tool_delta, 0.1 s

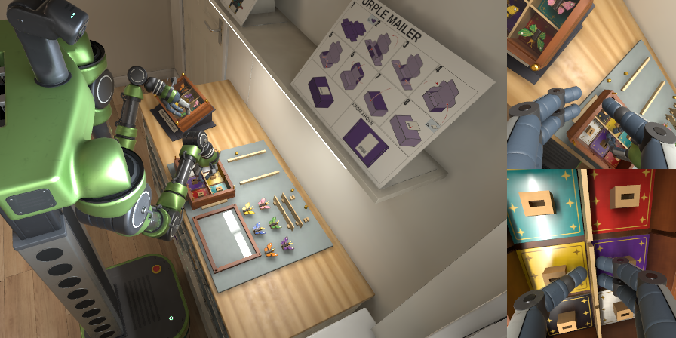R -85 1140 937, -14 99 -6, -89 -15 -42, 10, tips 0 -14 145, 12 14 147, -12 13 147. L -191 949 1127, 45 87 21, 85 -35 -38, 24, tips 0 21 146, 12 -20 147, -12 -20 147. Base. Camera 1982, 8 75 66, 99 -11 0

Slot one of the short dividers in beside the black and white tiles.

R500500500500500500504t500498500i500501500m500501500 L500500500500500500499t500500499i500499500m500500500 B500500500
